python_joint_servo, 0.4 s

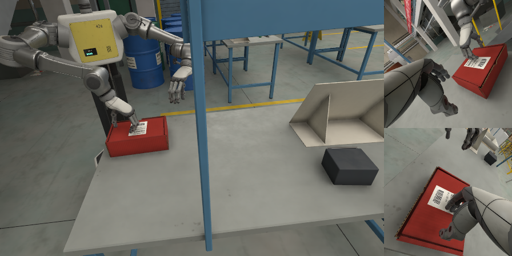R joints 85 35 -93 87 89 -47 10, 679 -20 903, -15 -22 -96, 48 84 -26, 54, tips 13 14 134, 24 84 135, 6 85 134, -11 87 131. L joints 38 56 -32 104 76 -52 -10, 697 243 972, 17 -20 -97, -63 73 -26, 75, tips 11 -5 134, 25 -96 135, 6 -96 135, -11 -97 132. Torso joints 744. Base. Camera 1591 -94 1409, -77 34 -54, 45 89 -8
right.servo_j([1.485, 0.612, -1.628, 1.524, 1.553, -0.824, 0.180])
right.gripper.move(0.054)
right.move_thumb(0.013, 0.014, 0.134)
right.move_index(0.024, 0.084, 0.135)
right.move_middle(0.006, 0.085, 0.134)
right.move_ring(-0.011, 0.087, 0.131)
left.servo_j([0.668, 0.969, -0.551, 1.818, 1.325, -0.904, -0.167])
left.gripper.move(0.075)
left.move_thumb(0.011, -0.005, 0.134)
left.move_index(0.025, -0.096, 0.135)
left.move_middle(0.006, -0.096, 0.135)
left.move_ring(-0.011, -0.097, 0.132)
torso.move(0.744)
base.move(0.000, 0.000, 0.000)

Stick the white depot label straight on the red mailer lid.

right.servo_j([1.483, 0.636, -1.660, 1.697, 1.422, -0.815, 0.379])
right.gripper.move(0.059)
right.move_thumb(0.012, 0.014, 0.134)
right.move_index(0.026, 0.090, 0.136)
right.move_middle(0.007, 0.089, 0.136)
left.servo_j([0.670, 0.968, -0.552, 1.814, 1.327, -0.905, -0.169])
left.move_thumb(0.011, -0.006, 0.133)
